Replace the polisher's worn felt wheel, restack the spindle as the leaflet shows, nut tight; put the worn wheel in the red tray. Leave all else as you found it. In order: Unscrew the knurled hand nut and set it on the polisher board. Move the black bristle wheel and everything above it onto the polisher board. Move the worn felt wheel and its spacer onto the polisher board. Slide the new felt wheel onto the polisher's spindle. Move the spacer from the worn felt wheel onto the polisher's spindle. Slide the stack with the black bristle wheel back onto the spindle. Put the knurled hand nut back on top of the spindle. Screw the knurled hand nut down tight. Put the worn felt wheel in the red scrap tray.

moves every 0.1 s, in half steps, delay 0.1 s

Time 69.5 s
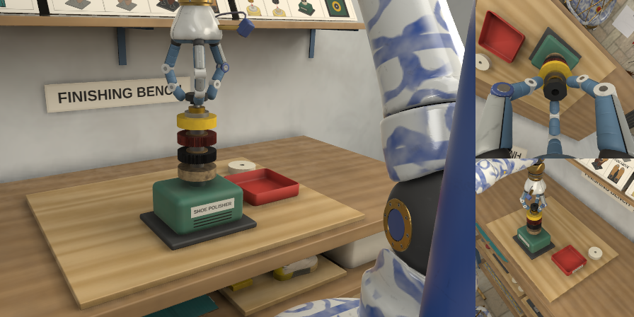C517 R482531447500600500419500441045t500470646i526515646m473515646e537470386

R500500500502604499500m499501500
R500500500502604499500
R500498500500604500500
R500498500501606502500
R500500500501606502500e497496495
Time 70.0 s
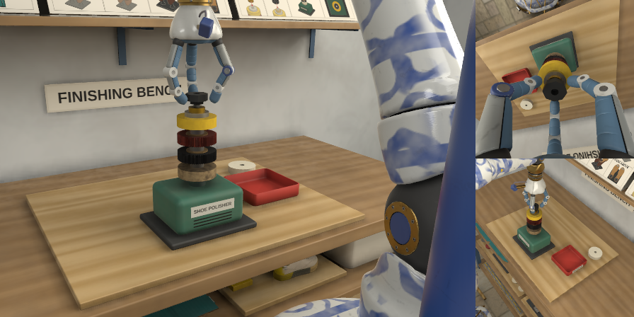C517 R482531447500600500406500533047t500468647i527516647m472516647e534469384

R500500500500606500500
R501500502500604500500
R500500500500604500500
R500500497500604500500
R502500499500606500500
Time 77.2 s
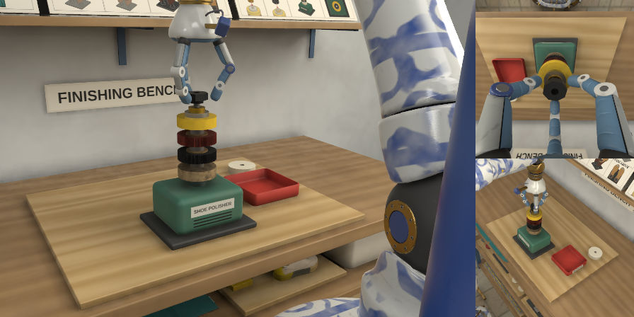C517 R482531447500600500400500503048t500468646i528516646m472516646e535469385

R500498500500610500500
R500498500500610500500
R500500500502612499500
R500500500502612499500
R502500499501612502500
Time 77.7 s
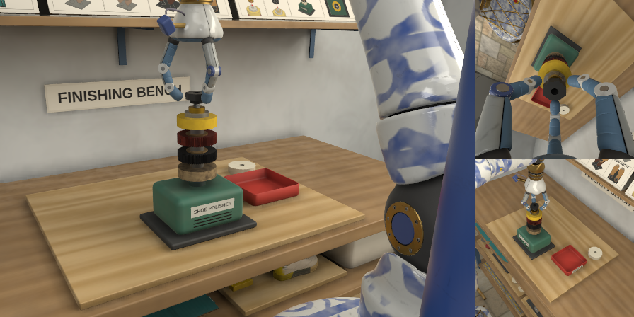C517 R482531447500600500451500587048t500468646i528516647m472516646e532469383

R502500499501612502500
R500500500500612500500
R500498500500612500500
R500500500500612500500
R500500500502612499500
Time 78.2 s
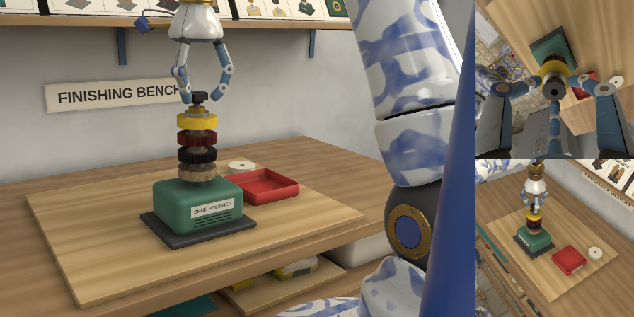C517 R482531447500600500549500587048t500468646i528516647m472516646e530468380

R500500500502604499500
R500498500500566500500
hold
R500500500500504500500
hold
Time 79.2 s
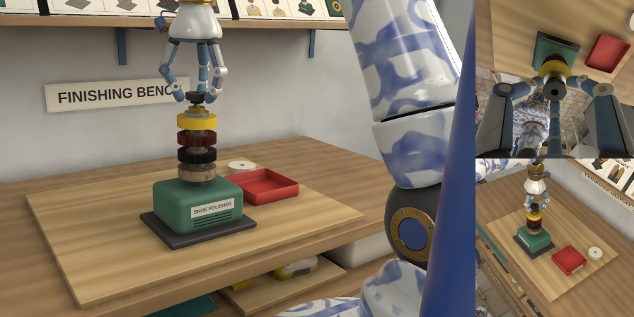C517 R482531447500600500593500536040t500473647i524514647m475514646e528468379

R500496500500482500500t500501500i498499500m505497500
R502496499500466500500t500506497i492495496m508496496
R502496499500444500500t500512494i484490491m515492492
R500496500500424500500t500518491i479487487m521489488
R500496500500406500500t500517492i480487488m520489489
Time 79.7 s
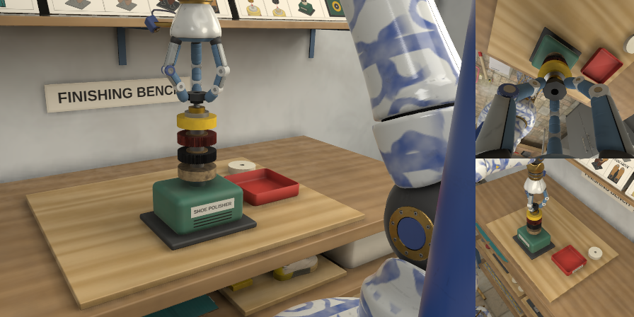C517 R482531447500600500577500564034t500475647i521513647m478512647e528468379

R500494500500396500500i481488489
R503494500500390500500
R503496500498390501500
R501496502498390501500
R501494502500390500500e515504514
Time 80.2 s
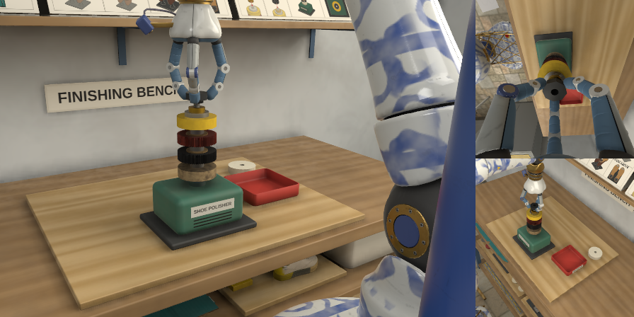C517 R482531447500600500491500600033t500476647i521512646m478512646e531468381

R500496500500390500500
R500496500500392500500
R500496500500390500500
R500496500500390500500
R501496502500390500500
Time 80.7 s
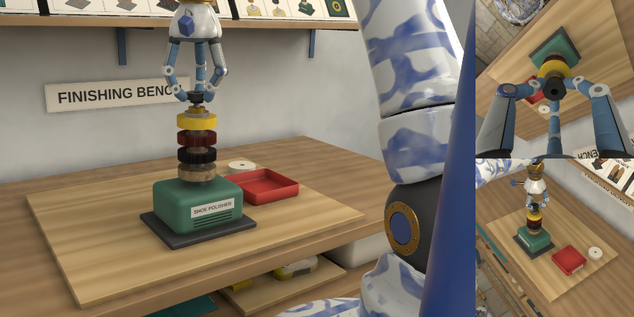C517 R482531447500600500416500555033t500475647i521512646m478512646e534469383

R501496502499390498500
R500496500499390498500
R500496500498392501500
R500496500498392501500
R500496500500390500500
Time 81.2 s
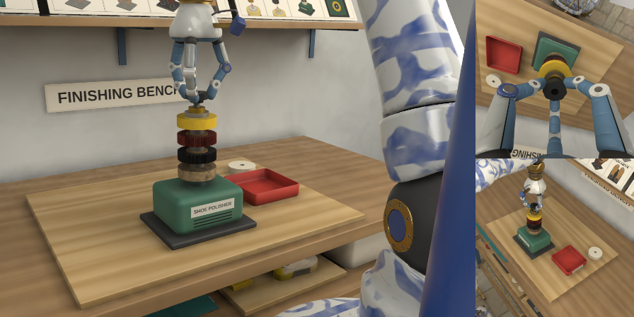C517 R482531447500600500413500451033t500476646i522512646m479512646e537470386

R500496500500390500500
R500496500500390500500
R500498500500390500500e517508517
R500502500500398500500
R503502500499436498500
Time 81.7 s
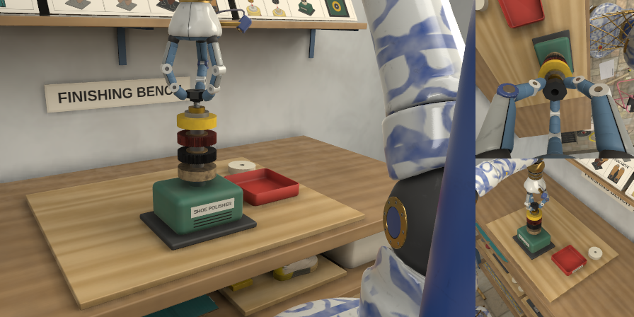C517 R482530447500600500495500400033t500476646i522512646m479513646e540471389

R502500499500476500500
R500500500500496500500
hold
hold
R500488500
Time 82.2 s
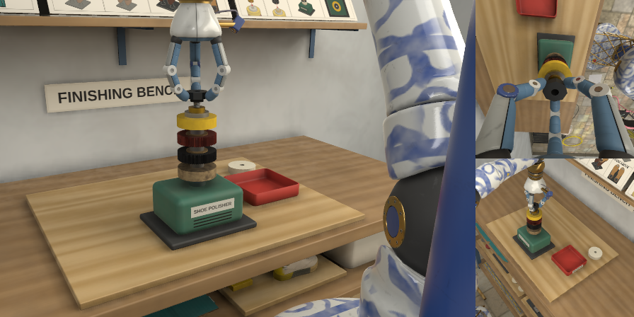C517 R482530447500600500514500401033t500476646i522512646m479513646e541472390

R499474498
R495466493
R486466488t500516493m518488490
R473484475500502500500
R459510463500504500500
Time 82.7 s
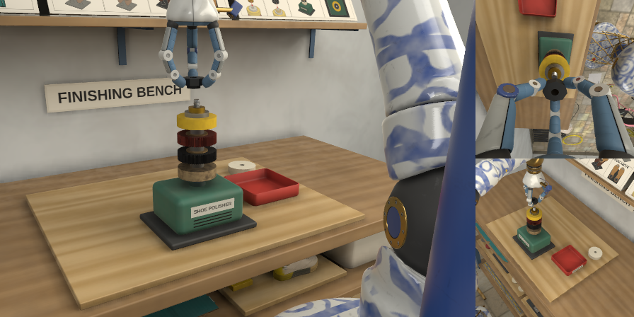C517 R480524445500600500514500401033t500476646i522512646m479513646e540471390

R447538452500504500500
R442560448500506500500
R443576450500508500500
R445582453498508501500
R449588455500508503500
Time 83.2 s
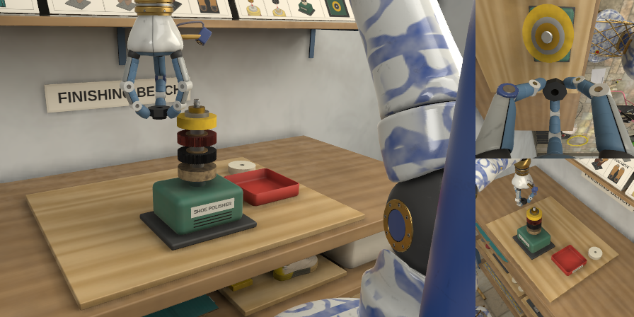C517 R466538432501600500508500400033t500476646i522512646m479512646e535471388

R454592459501508502500
R460596464501508502500
R463598468501508502500
R468602471501508502500
R472602473500506500500
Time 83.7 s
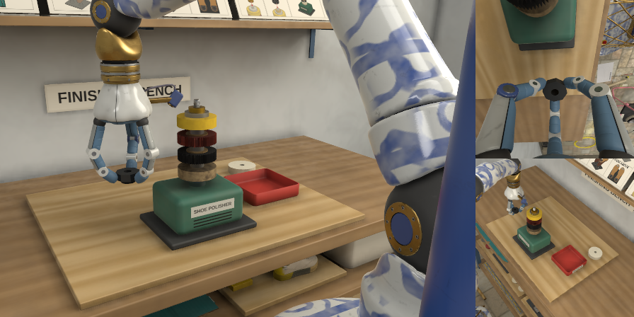C517 R455563422500600500501500400033t500476646i522512646m479512646e527475391

R477598482500506500500
R484590487
R493568493501502502500
R498546497501502502500
R500528500
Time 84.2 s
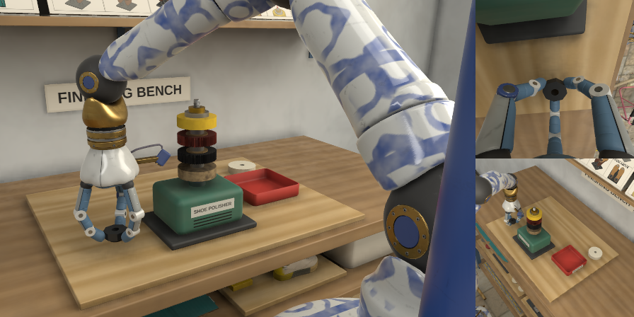C517 R450586418501600500497500400033t500476646i522512646m479512646e519483396

R500520500
R500516500
R500512500
R500506500
hold
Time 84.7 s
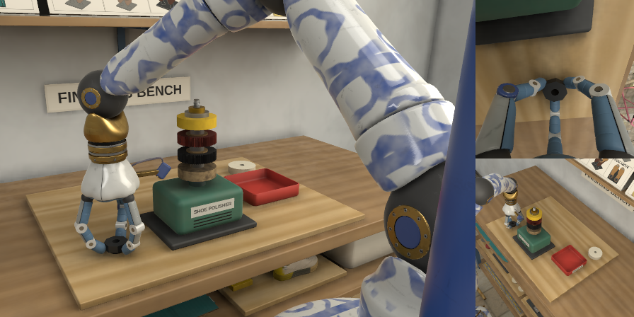C517 R450590418500600500496500400033t500476646i522512646m479512646e517485397

Ri480489490m517487491
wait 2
R500504500500498500500t500508497i489494496m509494496
Rt500501500i500499500m501500500
Rt500499500i501500500m500501500
R501502502498502501500t500499500i501501500m499501500
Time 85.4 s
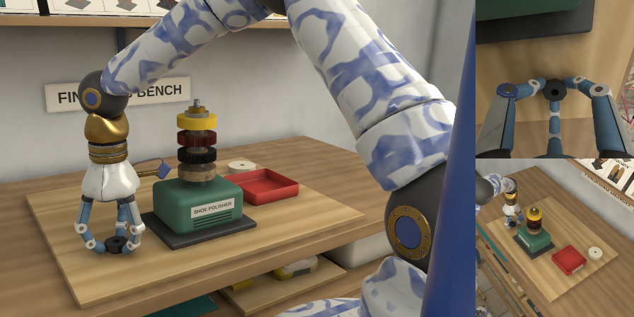C517 R450590418500600500497500400035t500475647i523512647m478513646e517485397

R500492500t500498500i501501500m498501500
R500476500t500498500i502501500m498501500
R500452503502504499500t500491500i507504500m493504500
R498432511500510500500t500487500i511507500m488506500
R497416527500518500500t500483500i515509500m485509500
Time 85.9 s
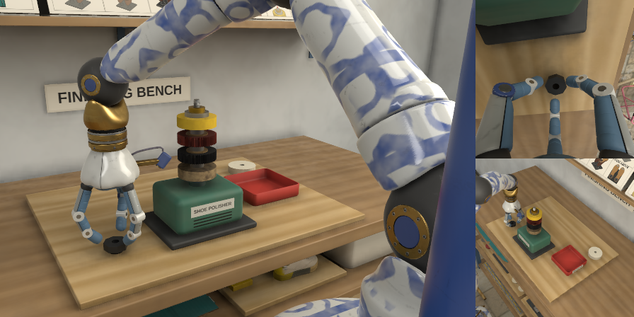C517 R450584418500600500494500400047t500468647i528515647m473516646e519483396

R495408545500526500500t500483500i516510500m483509500
R494408558500532500500t500487500m488507500
R498412567499536498500
R508414570499540498500
R516414569500544500500
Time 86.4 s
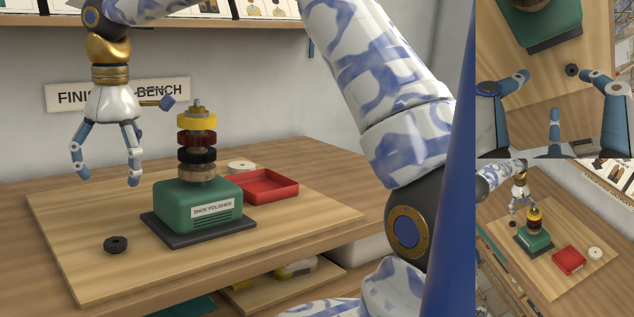C517 R449560432500600500468500405088t500448647i545526647m455526646e520481394

R530416567500544500500
R542418561500544500500
R560422548502544499500
R575424533502542499500
R586436518500538500500
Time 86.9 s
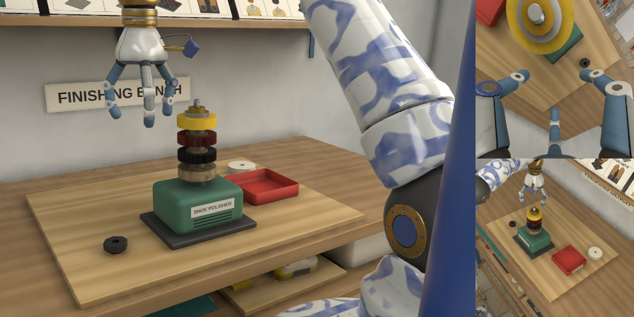C517 R461538448500600500433500425089t500447647i545526647m454526646e522481395

R591450505499532498500
R585470492499524498500
R567492485499518498500
R541516489499510498500
R518534495499506498500
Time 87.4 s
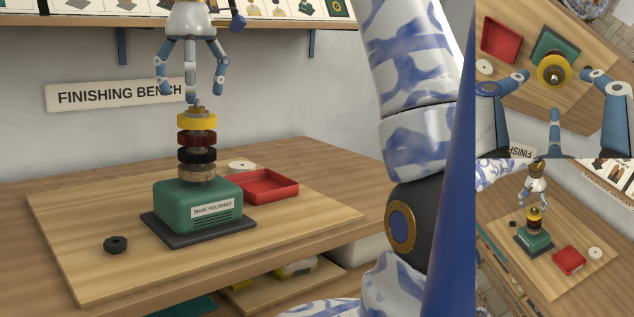C517 R481530447500600500418500443089t500447647i545526647m454526646e535471387

R506554498
R502568499500500500500
R500574500e506506513
R500572500
R501560502
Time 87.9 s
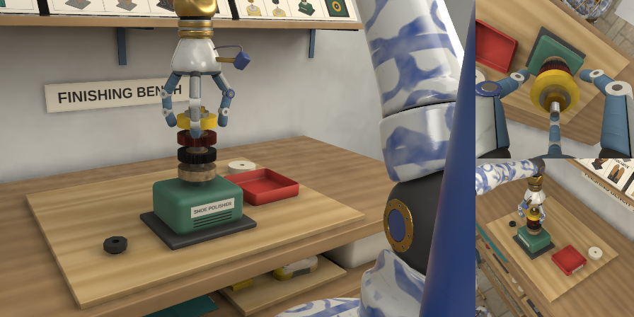C517 R482546447500600500417500444089t500447647i545526647m454526646e537470387

R500546500
R500532500
R500522500
hold
hold
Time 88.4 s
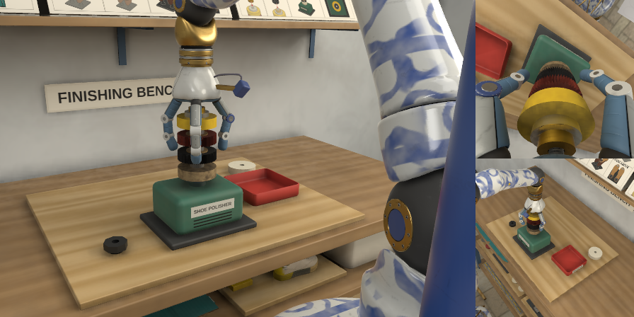C517 R482556447500600500417500444089t500447647i545526647m454526646e537472390

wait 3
Rt500505500i496498500m505497500
R500500497
Rt500505500i496497500
Rt500505500i496497500m504497500
Rt500505500i496497500m504498500
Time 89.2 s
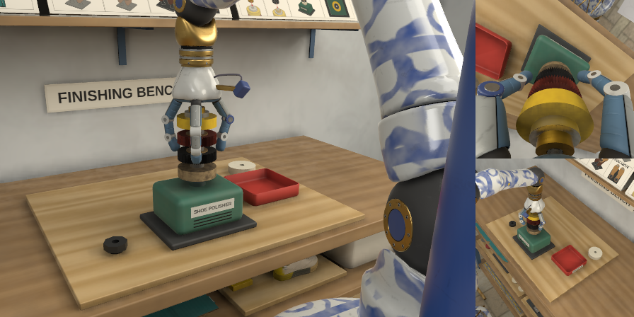C517 R482556446500600500417500444079t500452647i542524647m459524646e537472389

Rt500505500i496498500m504498500
Rt500505500i495498500m504498500
Rt500505500i495498500m504498500
Rt500505500i495497500m504498500
Rt500502500i499499500m501499500
Rt500510498i488493497m512493498
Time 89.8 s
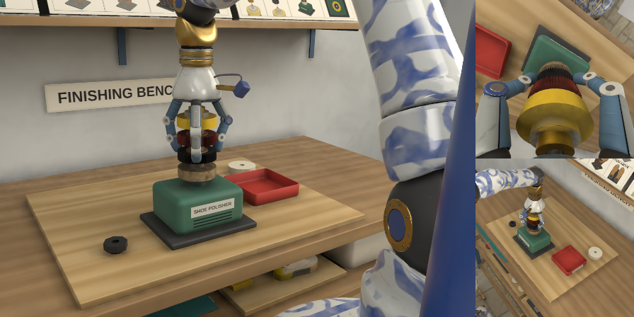C517 R482556446500600500417500444067t500459647i536521647m463521647e537472389

Rt500518494i478487492m522487493
Rt500524492i471483488m529483489
Ri472484489
R500498500t500522493
R500492500
R500480500
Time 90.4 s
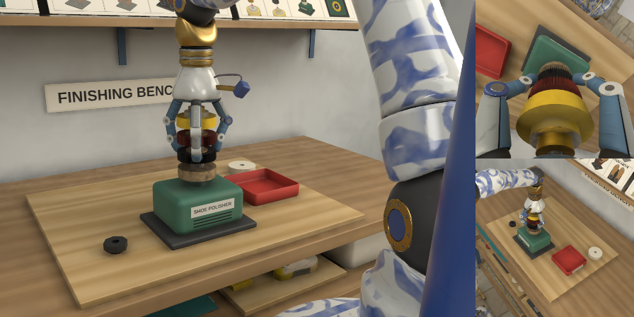C517 R482556446500600500417500444063t500461646i534520646m465521646e537472389

R500462500
R500446500
R500432500
R499426498
R499424498
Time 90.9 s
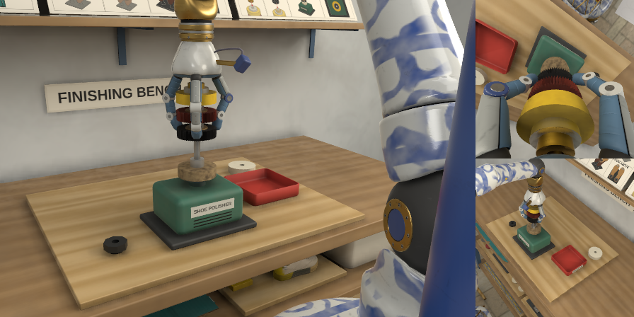C517 R482543447500600500417500444063t500461646i534520646m465521646e537470387

R500426500
R500430500
R500436500
R495450506
R485468513i472486489
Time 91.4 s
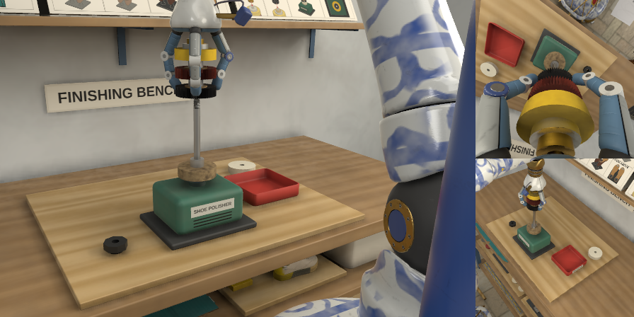C517 R482525447500600500417500444063t500461646i534520646m465521646e536469385

R469488522500498500500
R456504528500496500500
R446526531500494500500
R438544526500494500500
R438554519500494500500
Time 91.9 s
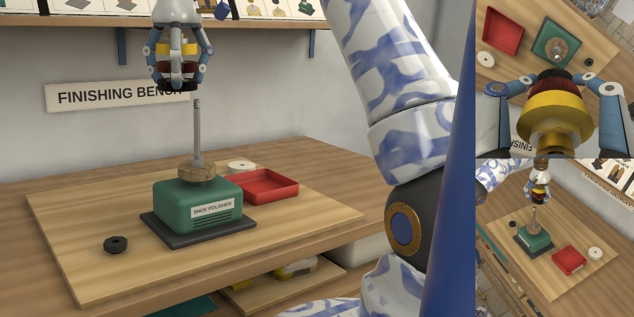C517 R472526453500600500419500442063t500461646i534520646m464521646e528477394

R440560512501494502500
R446564506503492500500
R448568502503492500500
R452570497501492502500
R455572495501492502500
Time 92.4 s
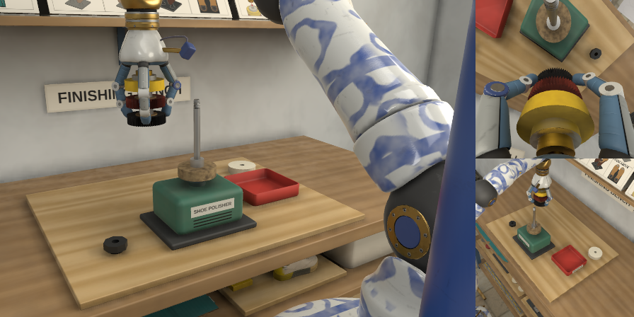C517 R458542455501600500422500437063t500461646i534520646m464521646e517488400

R459572490501492502500
R460572489500492500500
R464574486500492500500
R468576486501494502500
R472578485501494502500
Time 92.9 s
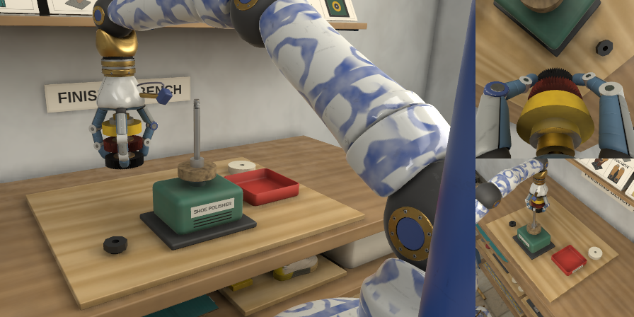C517 R446564452501600500428500431063t500461646i534520646m464521646e510496402

R475578486501494502500
R480574489500494500500
R487564492
R495548496501498502500
R499532498
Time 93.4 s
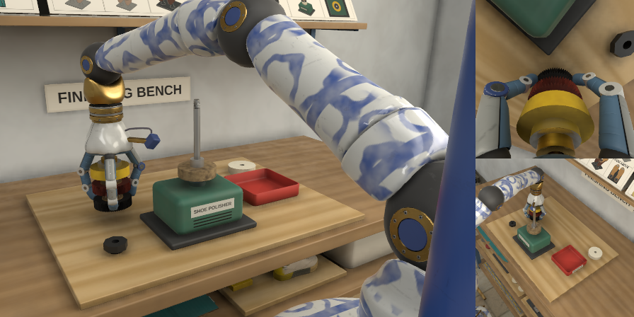C517 R441584449501600500431500428063t500461646i534520646m464521646e506502404

R502520499
R499516498
R500512500
R500510500
hold
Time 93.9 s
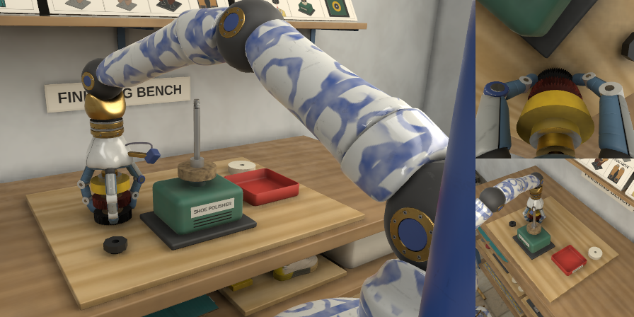C517 R441589449500600500431500428063t500461646i534520646m464521646e506504405

hold
hold
R500502500500498500500t500511497i485493496m515491496
Rt500500501i499500500m500500501
Rt500499500i501500500m499500500
Rt500499500i501500500m499501500
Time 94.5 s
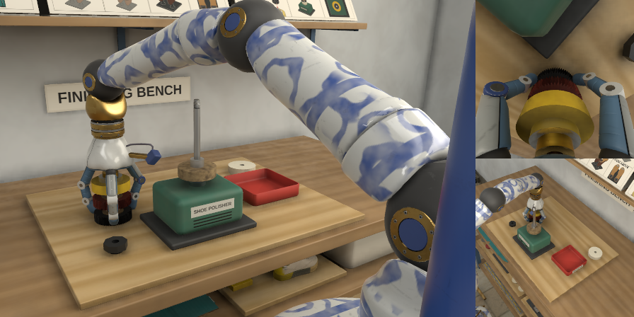C517 R441589449499600500431500427066t500460647i535521646m463521647e506504405

R500492500499502498500t500499499i501501500m499501499
R500474500t500498500i502501500m498501500
R502450499t500491500i508504500m493504500
R500428497t500489500i510505500m492505500
R502412496502500503500t500491500i508504500m494504500
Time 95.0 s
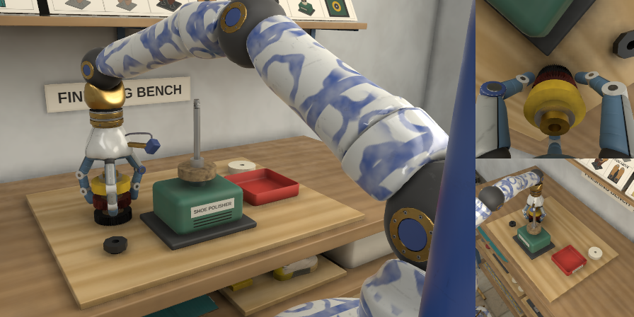C517 R441584449500600500431500428074t500456647i538522646m460523647e506502404

R506406491505502504500i504502500e525454483
R519410475507506507500
R531418457512510511500
R550432438516512516500
R567448429519512516500
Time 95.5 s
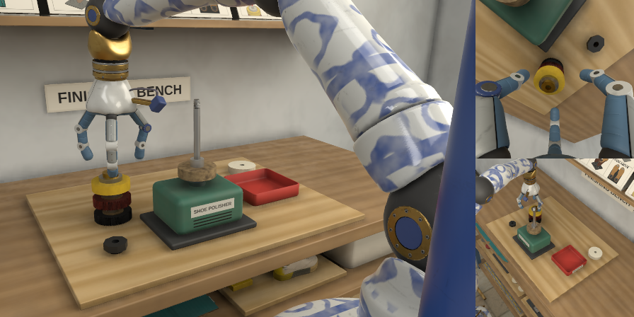C517 R445559443493599508427500431090t500447647i546526647m454527647e516486397

R584466432519512516500
R594480439519514516500
R604496457518514515500
R604508474516512513500
R587518495513508508500
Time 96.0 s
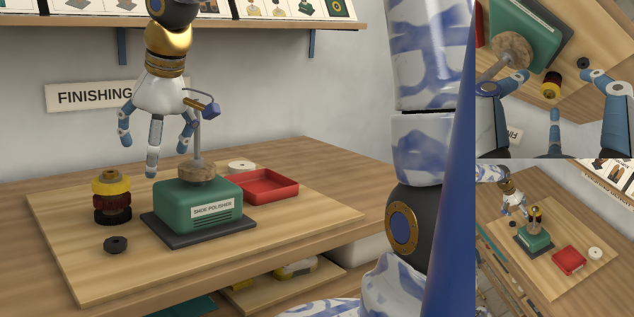C517 R468553428479594528420500441090t500447647i546526647m454527647e538462368

R566524510509506506500
R535524519505504504500
R513520518
R500512510
hold
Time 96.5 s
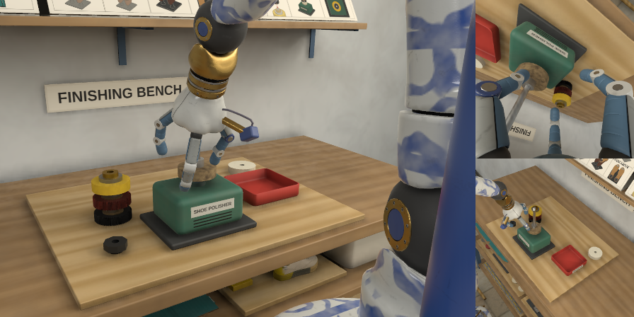C517 R480559432476591535417500444090t500447647i546526647m454527647e543459359

hold
Rt500489500i492495500m509495500
Rt500493501i489494501m511493501
Rt500494501i493496503m507496503
Rt500495501i493496503m507496503
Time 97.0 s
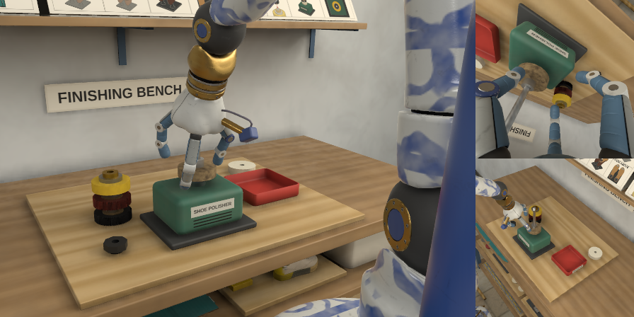C517 R480559432476591535417500444083t500440647i538522647m462522647e543459360

Rt500494501i493496503m507496503
Rt500494501i491495502m509495502
Rt500494500i490494500m511494500
Rt500493500i488493499m512493499
Rt500493499i488493498m513493498
